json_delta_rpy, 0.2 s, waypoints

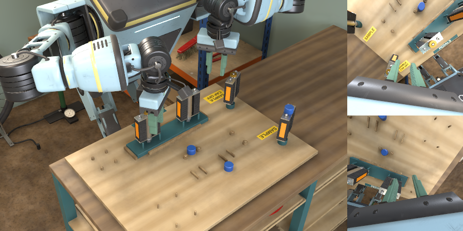R 458 -218 1003, -1 0 -100, 59 -81 0, 38. L 395 47 1029, 0 0 -100, -81 -58 0, 29. Base. Camera 1187 -723 1762, -61 47 -64, 61 79 0

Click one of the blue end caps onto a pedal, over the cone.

{"right": {"position": {"x": 10.9, "y": 47.8, "z": -33.5}, "rotation": {"roll": 0.4, "pitch": -0.3, "yaw": 16.3}}, "left": {"position": {"x": 9.7, "y": 60.1, "z": 6.9}, "rotation": {"roll": 0.0, "pitch": 0.0, "yaw": 16.1}}, "base": {"forward": 0.0, "left": -0.2, "turn_left": 0.0}}
